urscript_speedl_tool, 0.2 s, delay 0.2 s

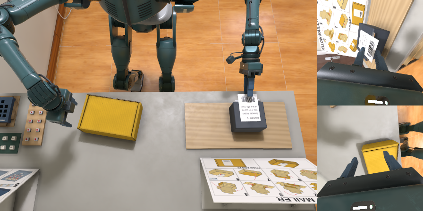R -364 823 248, 0 100 1, 13 -1 99, 76. L 320 885 347, 1 53 -85, 0 85 53, 30. Base. Camera 985, -4 95 32, 100 4 0

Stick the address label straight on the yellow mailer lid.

speedl(in_tool([0.000, 0.000, 0.000, 0.00, 0.00, 0.00]), a=5) # right
rq_move(172) # right
speedl(in_tool([0.000, 0.000, 0.000, 0.00, 0.00, 0.00]), a=5) # left
rq_move(255) # left
set_base([0.000, 0.000, 0.00])
